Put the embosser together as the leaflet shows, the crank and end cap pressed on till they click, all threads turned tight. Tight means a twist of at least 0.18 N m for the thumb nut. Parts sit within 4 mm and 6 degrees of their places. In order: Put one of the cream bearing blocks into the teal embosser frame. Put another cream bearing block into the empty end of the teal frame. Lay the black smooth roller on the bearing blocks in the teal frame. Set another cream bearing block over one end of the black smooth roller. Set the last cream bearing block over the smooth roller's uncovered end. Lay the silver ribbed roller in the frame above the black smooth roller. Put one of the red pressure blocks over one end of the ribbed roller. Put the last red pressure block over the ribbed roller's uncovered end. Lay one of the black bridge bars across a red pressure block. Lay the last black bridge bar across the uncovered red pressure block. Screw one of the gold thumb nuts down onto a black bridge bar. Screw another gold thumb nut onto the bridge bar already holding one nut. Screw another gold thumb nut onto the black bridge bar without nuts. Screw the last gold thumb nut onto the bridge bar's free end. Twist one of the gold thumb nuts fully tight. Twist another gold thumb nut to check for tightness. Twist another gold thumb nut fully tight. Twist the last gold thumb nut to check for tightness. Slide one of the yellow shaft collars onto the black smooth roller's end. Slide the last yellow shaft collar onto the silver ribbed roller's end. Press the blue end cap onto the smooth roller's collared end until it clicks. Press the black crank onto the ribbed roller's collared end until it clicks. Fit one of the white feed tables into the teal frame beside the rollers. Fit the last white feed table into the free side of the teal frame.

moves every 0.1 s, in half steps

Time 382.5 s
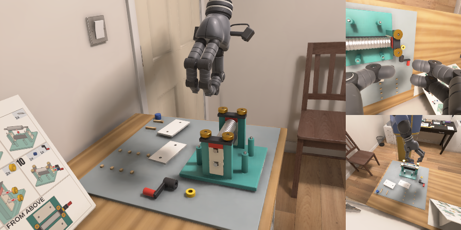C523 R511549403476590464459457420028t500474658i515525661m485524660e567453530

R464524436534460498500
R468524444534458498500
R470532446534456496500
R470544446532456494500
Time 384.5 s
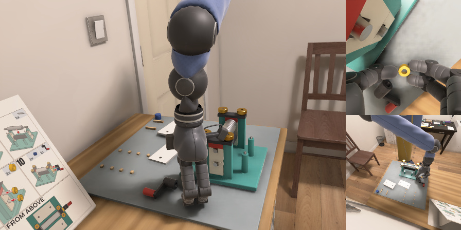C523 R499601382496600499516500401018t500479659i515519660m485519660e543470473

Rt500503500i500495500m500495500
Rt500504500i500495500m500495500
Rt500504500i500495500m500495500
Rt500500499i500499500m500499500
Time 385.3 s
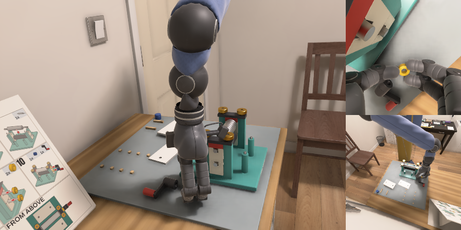C523 R499598382496600499516500401009t500482658i515514660m485513660e543469474

R500408498e508446506
R500394498e510438502
R504392500498506500500i500497499m500498499e514442522
R508396506490520504500t500502499e518456554
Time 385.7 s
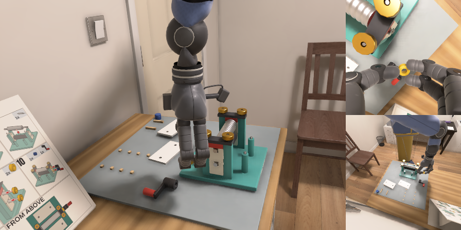C523 R499576383494600497512498401009t500482658i515514660m485513660e546456477

R512402518480532506500e524472592
R522416534472540508500e532490624
R528432544468544508500m500497499
R530448542464546506500
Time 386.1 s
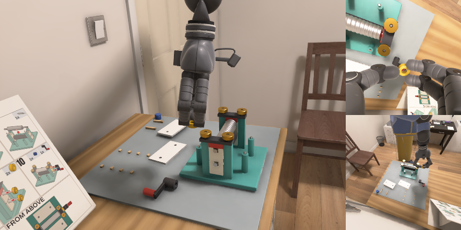C523 R503560389485597482487480403009t500482658i515514660m485513660e554452502

R532460542462546502500e553532638
R536464548462546500500e563528636
R538462554462542498500e573536640
R540466558462540496500e581550640
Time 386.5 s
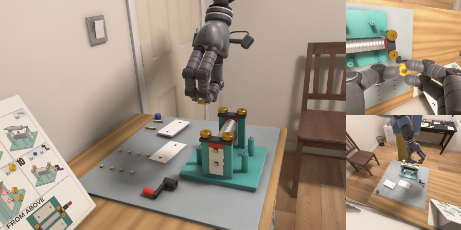C523 R511551401473588461454453425009t500482658i515514660m485513660e567457531

R540472560460538494500e589562634
R540482558460536492500e596566630
R540494558458536490500e604574622
R540506558456536488500e612582614
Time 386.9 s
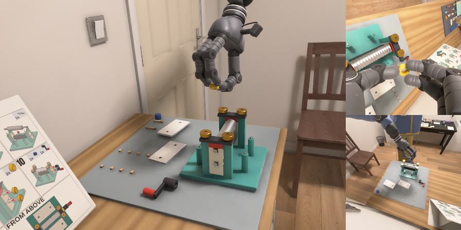C523 R518548412465577447436439454009t500482658i515514660m485513660e587470558

R540518556452534486500e626590612
R538530554450532486500e630590600
R536544554448530484500
R536556554448528480500
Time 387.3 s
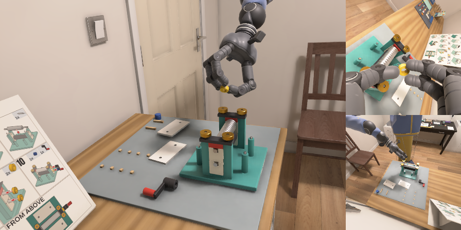C523 R527555425456557430421439500009t500482658i515514660m485513660e613488578

R536560554448524480500
R536564552448522480500
R534568552446520478500
R534568552444518476500e582544524
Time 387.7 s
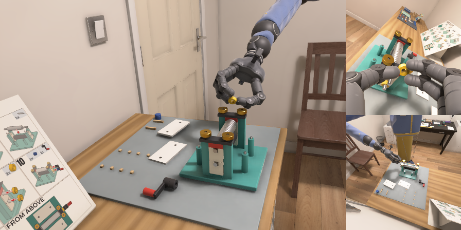C523 R534568437451535420415460534009t500482658i515514660m485513660e637501587

R530560544444514476500e556540512
R522550532442512476500e530544502
R512544506448508476500
R500538482456504480500
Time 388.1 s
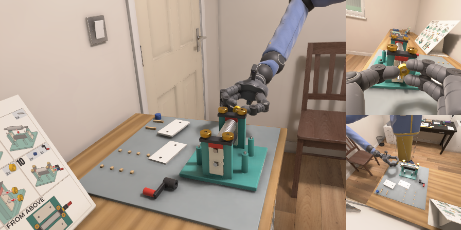C523 R538578441449511415414493550009t500482658i515514660m485513660e644510588

R496524478472502488500
R500510488
Rt500501501m500498499
Rt500501500
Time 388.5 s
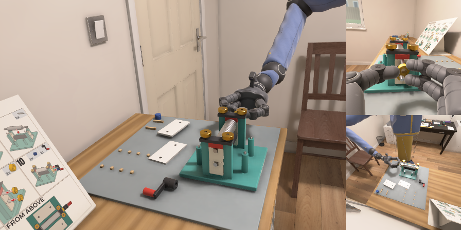C523 R537580439449506414414500551009t500482659i515514660m485513660e641516586

hold
hold
hold
R500498496
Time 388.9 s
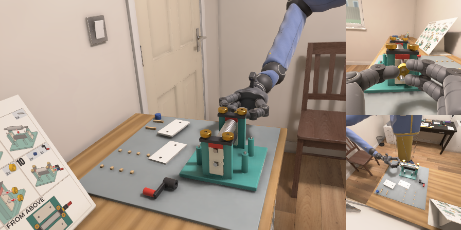C523 R537580439449506414414500551009t500481659i515514660m485513660e640516586

R500498496
hold
hold
R498498488
R494498480502498500500
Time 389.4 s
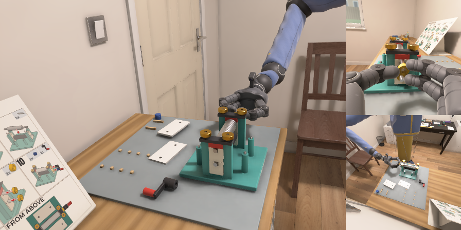C523 R537580439449506414414500551009t500481659i515514660m485513660e639517585

R492498478
R494498484
R500498490
hold
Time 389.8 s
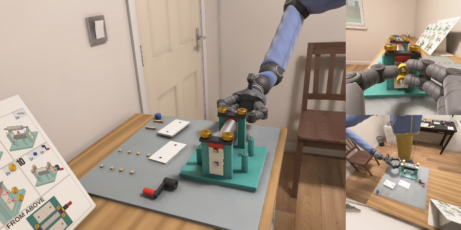C523 R535580435450506414414500551009t500481659i515514660m485512660e637518584

R502498496
Rt500502500
hold
R500498492t500502499i500497498
R496498486t500503499
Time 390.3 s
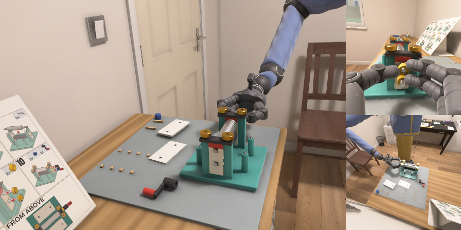C523 R535580435450506414414500551009t500482659i515514660m485512660e636518584

R494498482
R496498484
R498498490
hold
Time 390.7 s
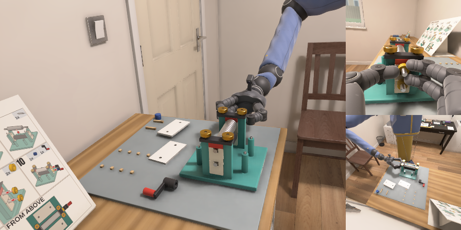C523 R534580432450506414414500550009t500482659i515514660m485512660e634519583

hold
Rt500501499i500498499m500499499
Rt500499500i500499500m500499500
Rt500498500i500502500m500502500
Rt500497500i500503500m500503500
Rt500496500i500505500m500505500
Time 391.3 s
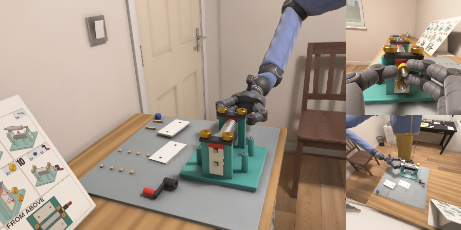C523 R534581432450506414414500550012t500480659i515515660m485514660e634519583

Rt500493500i500509500m500510500
Rt500496500
hold
Rm500503500
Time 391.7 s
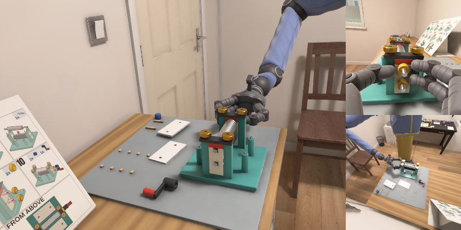C523 R534580432450506414414500550026t500474659i515523660m485523660e634519583

hold
R504496498
R504496500
hold
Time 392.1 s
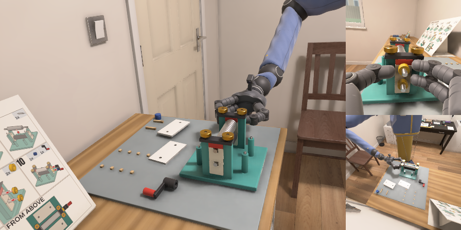C523 R534580432450506414414500551027t500474659i515524660m485524660e634519583

hold
hold
R512498518
R520498536
R516496530500500502500
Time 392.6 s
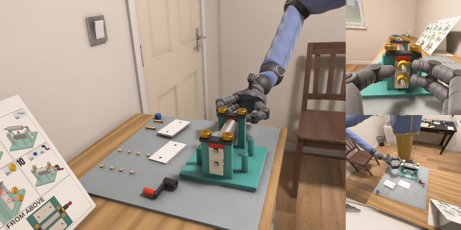C523 R536580436449507414414500551027t500474659i515524660m485524660e638518585

Re504490504
hold
R500498496
Ri500501500
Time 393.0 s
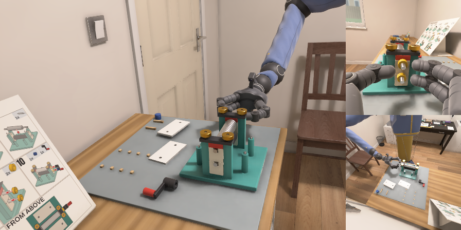C523 R536580437450506414414499550027t500474659i515524660m485524660e639516585

Rt500493507i500508507m500508507
Rt500475517i500528518m500528518
Rt500450519i500551519m500551519
Rt500448510i500555509m500555509
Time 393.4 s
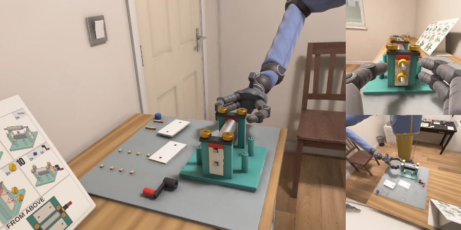C523 R537580438450506414414499550081t500448676i515552678m485552678e639516585

hold
Rt500480497i500518497m500518497
hold
hold
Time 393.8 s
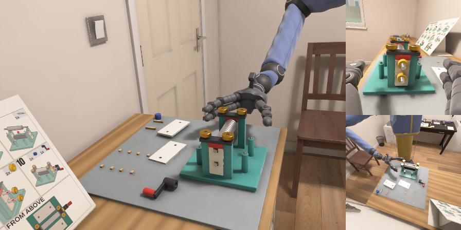C523 R536580438450506414414499550152t500409677i515590678m485590678e639516585

R512498528508500496500t500505500i500495500m500496500
R516498558514500492500t500512500i500487500m500488500
R500496568524498488500t500511500i500488500m500488500
R476498558532498484500t500509499i500489499m500489499
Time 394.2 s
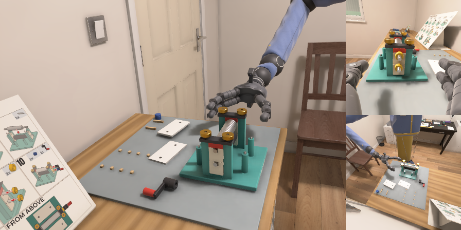C523 R538581448450517415414499550137t500419677i515579678m485579678e647509589

R452498548538498480500t500507500i500489500m500489500
R442500544542498478500t500506500i500488500m500489500
R434500544544500478500t500506500i500487500m500488500e456458492
R432500546544500478500t500507500i500488500m500488500
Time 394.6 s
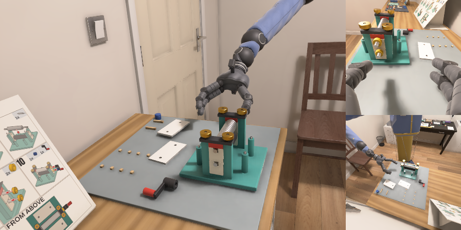C523 R526582459456548424413498549115t500427677i515565678m485566678e643500589

R430500548544500478500t500507499i500488500m500488500
R430502546542498478500t500508499i500488500m500488500
R428502544542498478500t500509500i500488500m500488500e400464460
R428502544544500478500t500509500i500488500m500488500e388458450
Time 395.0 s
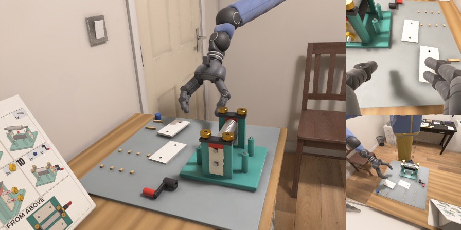C523 R511584471466574441412498548091t500437676i515550678m485551678e625493584

R428502544544500478500t500510500i500488500m500488500e382452440
R428504544544498476500t500510500i500488500m500488500
R426502542544498478500t500510500i500488500m500488500
R428506542542500478500t500512500i500488500m500488500
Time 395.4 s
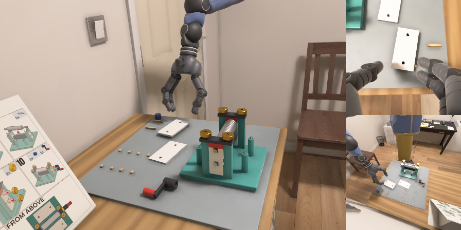C523 R496586482481592466412499547064t500449677i515536678m485537678e601483570

R430506542542500478500t500512500i500495500m500489500
R432506540542498478500t500512500i500495500m500495500e380458384
R434506538540498480500t500512500i500496500m500496500e384472374
R434506538540498482500t500512500e396488374
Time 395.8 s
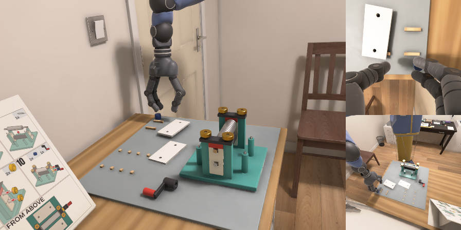C523 R481587493497600493411501546041t500464677i515528678m485528678e577475548

R454504526530500486500t500502499i500497499m500496499
R482500508516500494500t500503500i500499500m500499500
R500498500t500502500i500499500m500499500
Rt500506499i500497499m500497499
